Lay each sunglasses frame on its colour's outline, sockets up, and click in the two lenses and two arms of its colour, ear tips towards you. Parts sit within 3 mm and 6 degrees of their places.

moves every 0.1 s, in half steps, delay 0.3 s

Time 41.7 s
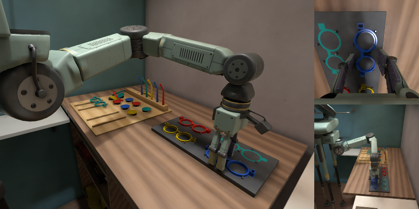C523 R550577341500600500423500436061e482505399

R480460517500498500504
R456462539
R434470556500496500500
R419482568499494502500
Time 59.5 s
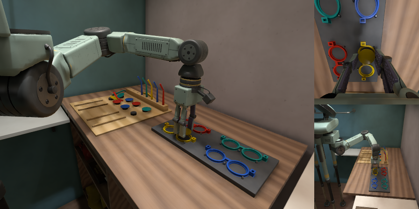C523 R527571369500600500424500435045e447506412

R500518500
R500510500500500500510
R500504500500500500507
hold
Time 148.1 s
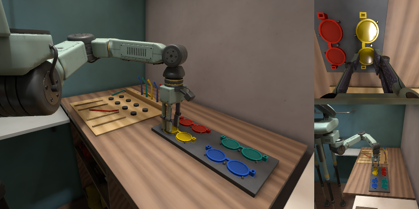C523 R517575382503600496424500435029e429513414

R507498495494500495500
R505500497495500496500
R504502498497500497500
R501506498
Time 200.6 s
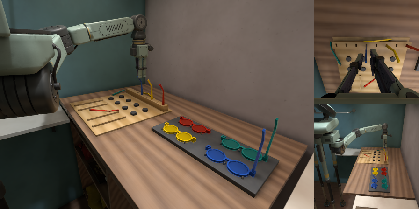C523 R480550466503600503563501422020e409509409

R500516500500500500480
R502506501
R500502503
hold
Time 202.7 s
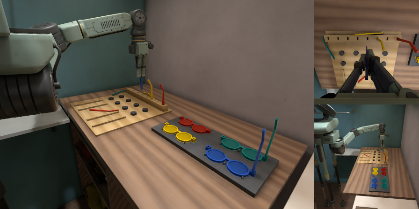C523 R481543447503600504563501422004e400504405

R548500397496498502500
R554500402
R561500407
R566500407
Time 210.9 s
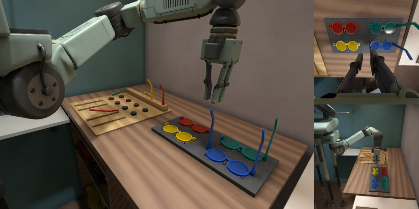C523 R539535362499600498564499423020e459490404

R452498603504500498500
R450498605504500498500
R450498602504500498500
R450496602504500498500
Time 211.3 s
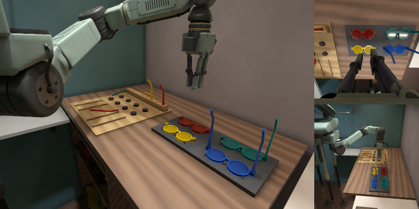C523 R529534384501600501564500423020e442493408

R450496602504500498500
R450498605504500498500
R451508600504500498500
R459516588504500498500
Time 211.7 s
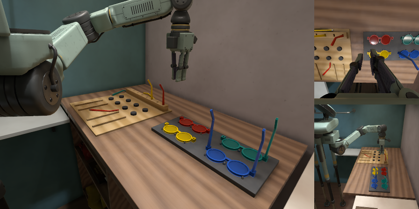C523 R519533406503600503564501423020e429496409

R473526563
R485532537
R494528516
R499518507
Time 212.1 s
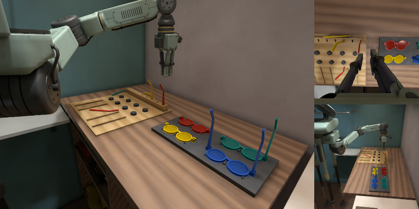C523 R509535426504600505564501423020e421500410

R500510500
R501504498
hold
hold
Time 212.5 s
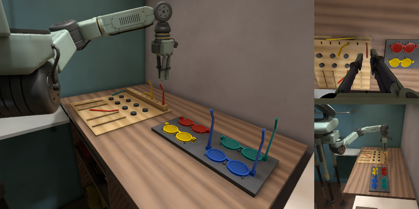C523 R508540430504600505564501423020e419502410

R501502498
R501508498501500498500
R503524497e496518505
R503538500e498526506
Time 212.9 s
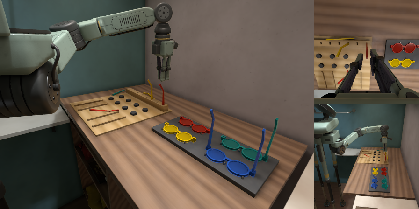C523 R508540429504600506564502423020e420502410

R503556503
R503566503
R502562504
R503550503
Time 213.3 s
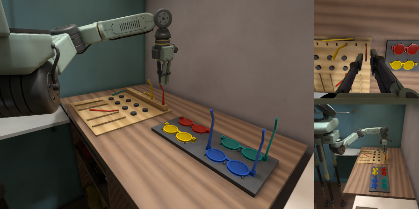C523 R509548429505600506564502423020e419507411

R502532501
R502516501500500500480
R499506502
R499502502
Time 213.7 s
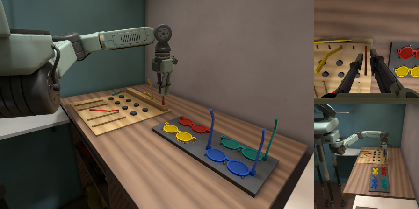C523 R509559430505600506564502423020e418512412

R499500502
hold
hold
hold
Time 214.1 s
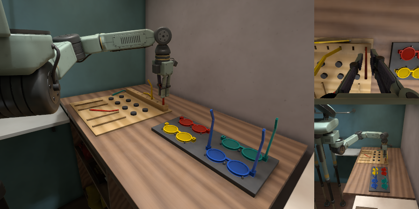C523 R509560430505600506564502423019e418513412

hold
R500500500
hold
hold
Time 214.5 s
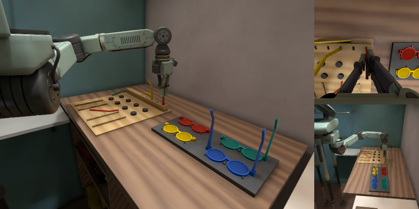C523 R509560430505600506564502423004e418513412

R500494500
R500486500
R500468497
R498452496
R502444491
R509442484
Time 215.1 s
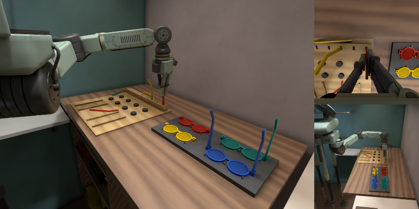C523 R509558430505600506564502423004e418511412

R528454461499500502500
R550466438497500503500
R563482422
R568490416496498502500
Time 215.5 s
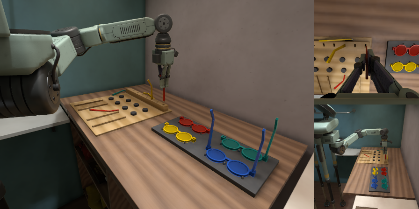C523 R510546427505600506564501424004e421505411

R570496415e572492501
R571498416496500502500e578492498
R570498418e579492494
R570498418497500500500
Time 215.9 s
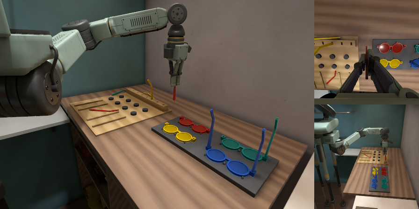C523 R522543413503600504565501424004e432501411

R570500415496500502500
R570504415
R563514425497500500500
R552522439497500500500
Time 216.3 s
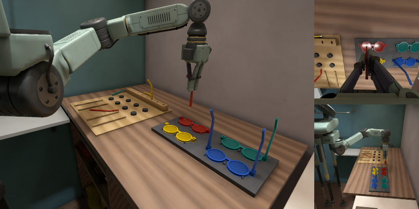C523 R538542393501600502565501424004e453498409

R531530463
R514532483
R504526495
R500516500
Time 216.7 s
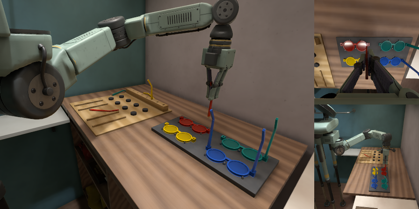C523 R550545379500600500565500424004e465498405

R500508500
hold
hold
hold
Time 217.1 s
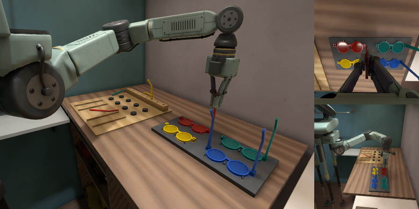C523 R552550377500600500565500424004e467501406

R497500503
R493502505
R491506508
R491510511
R494514508
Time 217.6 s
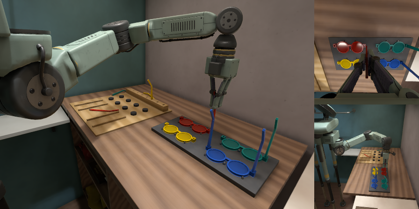C523 R551551377500600500565500424004e466501406

R496516505500502500500
R499516502
R500516500
R500516500
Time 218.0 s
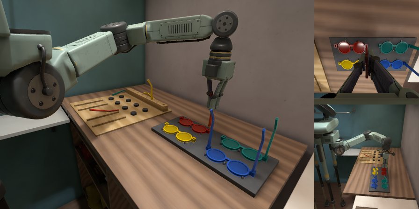C523 R550553379500600500564500424004e464502407

R500514500
hold
hold
hold
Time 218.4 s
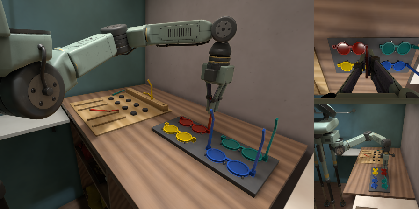C523 R550556379500600500564500423004e464504407

R500508500
R500510500
R500512500499500502500
R500514500
R500518500
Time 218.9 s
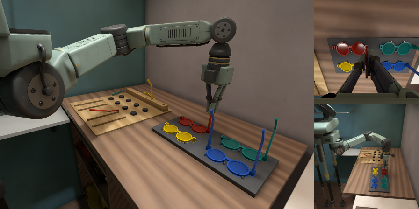C523 R550557379500600500564500423004e464504407

R499520502
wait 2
R498512499
R498504499
R498496499
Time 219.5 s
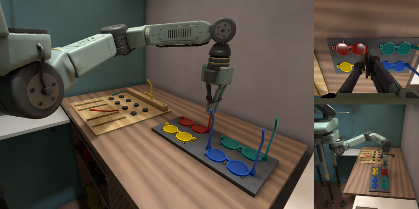C523 R550557379501600500564499423004e464504407

R498492499
R500492500
hold
R500498500
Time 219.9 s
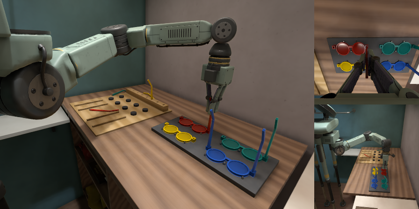C523 R550556378500600499564500423004e464504407

hold
hold
hold
R500504500
R501506498
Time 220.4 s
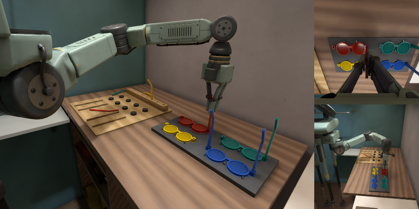C523 R550555378500600499564500423004e464503407

R501506498
R500504500501500498514
R500504500
R500502500500500500500
hold
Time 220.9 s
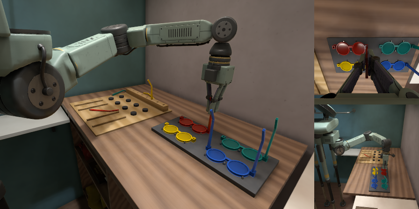C523 R550556378500600499564500423004e465504407

hold
hold
hold
hold
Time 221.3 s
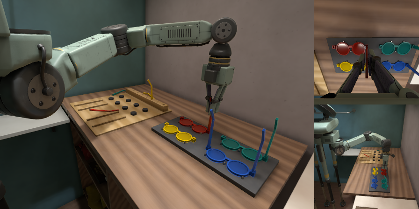C523 R550557378500600500564500423014e465504407

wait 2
R500494500
R500486500
R500466500
R500448500
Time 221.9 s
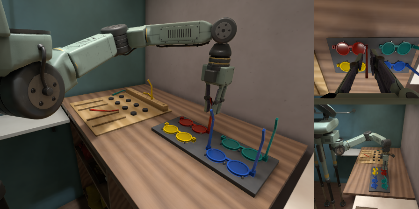C523 R550556378500600500564500423020e464504407

R500432500e502474491
R496424505e501470490
R483432520e484476497
R466450540
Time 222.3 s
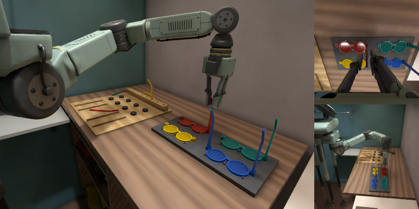C523 R550546378500600500564499423020e465499406

R448468564501500498500
R438482579
R430492585
R429496587500502500500
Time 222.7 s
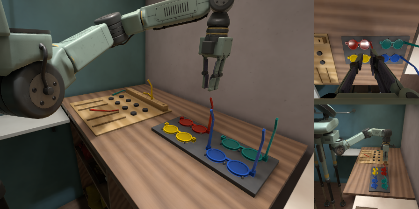C523 R545535384501600500564499423020e461496406

R430498585503502500500
R430498585
R430498585
R429498587501500498500e432500497
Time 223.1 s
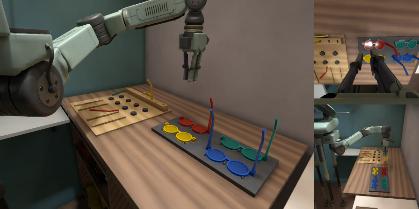C523 R529533405502600501563499423020e441497410

R430498585e432486490
R430498585503502500500
R430498585
R430502585
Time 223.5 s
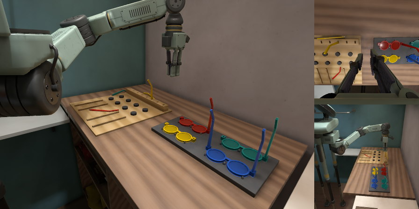C523 R516533421503600501563499423020e430498410

R434508581501500498500
R445516568
R462528551503500500500
R480534530
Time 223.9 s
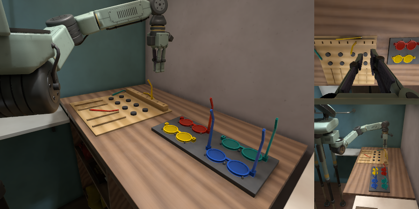C523 R501533439503600502562500422020e419498409

R492528512
R499516502
hold
R500502500
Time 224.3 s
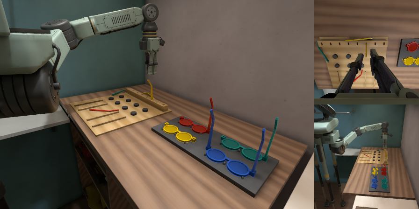C523 R494539448504600503562500422020e413502409

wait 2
R501504498
R503510500
R502524501
R502538501
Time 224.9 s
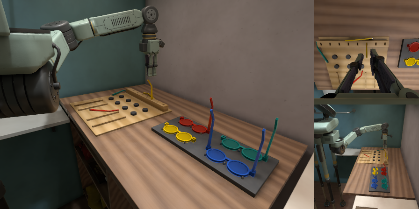C523 R494540448504600503562500422020e413503409

R502556501
R503568500
R502562501
R502550501
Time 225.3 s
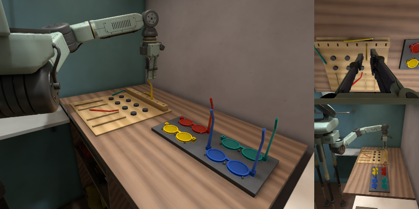C523 R494546448504600503562500422020e412507410

R502532501
R503516500500500500480
R500506500
R499502502
